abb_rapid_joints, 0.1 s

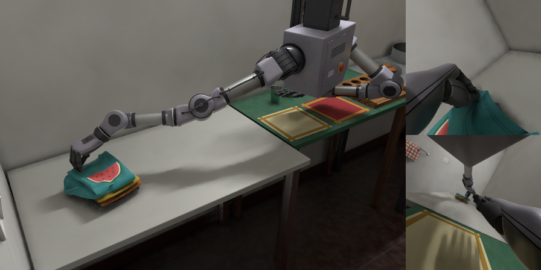R joints -61 14 141 -96 60 96, 108 -39 862, 9 60 -80, 36 72 59, 29, tips 55 104 74, 30 143 97, 5 154 102, -20 144 98, -44 122 85. L joints 43 55 30 6 -40 39, 431 918 889, 11 28 -95, -33 -89 -30, 0, tips 14 -46 124, 21 -51 126, 5 -48 126, -11 -47 122, -28 -49 110. Torso joints 349. Base. Camera -676 1438 1703, 58 -63 -52, -74 -67 -2
T_ROB_R: MoveAbsJ [-60.5,13.6,140.7,-96.4,59.9,96.4], vmax, fine, tool0;
T_ROB_R: g_MoveTo 29.3;
T_ROB_R: Set_thumb [55.3,103.9,74.0];
T_ROB_R: Set_index [30.2,142.8,97.4];
T_ROB_R: Set_middle [5.0,153.7,102.2];
T_ROB_R: Set_ring [-20.1,144.4,97.9];
T_ROB_R: Set_little [-44.3,122.0,85.3];
T_ROB_L: MoveAbsJ [42.5,55.0,29.7,6.1,-40.4,39.3], vmax, fine, tool0;
T_ROB_L: g_MoveTo 0.0;
T_ROB_L: Set_thumb [13.8,-46.3,123.7];
T_ROB_L: Set_index [20.7,-51.1,125.9];
T_ROB_L: Set_middle [5.0,-47.8,125.6];
T_ROB_L: Set_ring [-10.7,-47.1,121.9];
T_ROB_L: Set_little [-28.4,-48.6,109.6];
Set_torso [348.6];
Set_base [0.0,0.0,0.0];

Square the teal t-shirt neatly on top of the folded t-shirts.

T_ROB_R: g_MoveTo 28.9;
T_ROB_R: Set_index [30.2,142.6,97.6];
T_ROB_R: Set_middle [5.0,153.4,102.4];
T_ROB_R: Set_ring [-20.1,143.7,97.9];
T_ROB_R: Set_little [-44.3,122.0,85.4];
T_ROB_L: MoveAbsJ [42.5,54.9,29.8,5.7,-40.6,39.8], vmax, fine, tool0;
T_ROB_L: Set_thumb [21.3,-83.7,101.4];
T_ROB_L: Set_index [18.7,-25.8,112.7];
T_ROB_L: Set_middle [5.0,-35.8,118.3];
T_ROB_L: Set_ring [-11.3,-47.6,121.9];
T_ROB_L: Set_little [-28.6,-48.5,109.6];
